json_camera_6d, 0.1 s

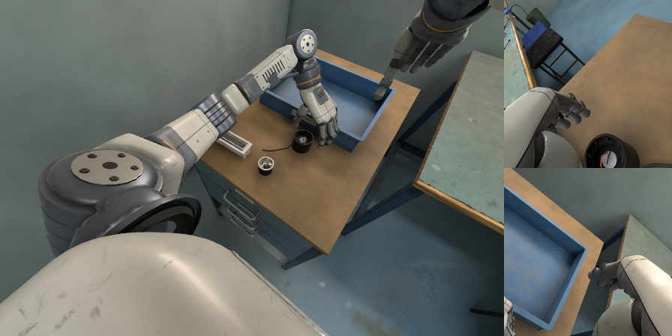R 273 -178 391, 0 51 86, 63 -67 40, 96, tips 15 -12 123, 21 106 124, 4 106 125, -13 107 122, -28 104 102. L 164 -98 573, 0 51 86, -65 -66 38, 83, tips 15 2 124, 21 -96 126, 4 -96 126, -13 -96 122, -27 -97 106. Camera 514, 0 -51 -86
{"right": {"position": [0.273, -0.178, 0.391], "rotation": [-0.780, -0.540, 0.318, 0.626, -0.672, 0.396], "gripper": 0.096, "thumb": [0.015, -0.012, 0.123], "index": [0.021, 0.106, 0.124], "middle": [0.004, 0.106, 0.125], "ring": [-0.013, 0.107, 0.122], "little": [-0.028, 0.104, 0.102]}, "left": {"position": [0.164, -0.098, 0.573], "rotation": [-0.759, 0.559, -0.333, -0.651, -0.655, 0.383], "gripper": 0.083, "thumb": [0.015, 0.002, 0.124], "index": [0.021, -0.096, 0.126], "middle": [0.004, -0.096, 0.126], "ring": [-0.013, -0.096, 0.122], "little": [-0.027, -0.097, 0.106]}}

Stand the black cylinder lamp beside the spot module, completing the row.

{"right": {"position": [0.273, -0.178, 0.391], "rotation": [-0.780, -0.540, 0.318, 0.626, -0.672, 0.396], "gripper": 0.096, "thumb": [0.015, -0.012, 0.123], "index": [0.021, 0.106, 0.124], "middle": [0.004, 0.106, 0.125], "ring": [-0.013, 0.107, 0.122], "little": [-0.028, 0.104, 0.102]}, "left": {"position": [0.159, -0.099, 0.577], "rotation": [-0.756, 0.564, -0.332, -0.654, -0.653, 0.382], "gripper": 0.083, "thumb": [0.015, 0.002, 0.124], "index": [0.021, -0.096, 0.126], "middle": [0.004, -0.096, 0.126], "ring": [-0.013, -0.096, 0.121], "little": [-0.027, -0.097, 0.106]}}
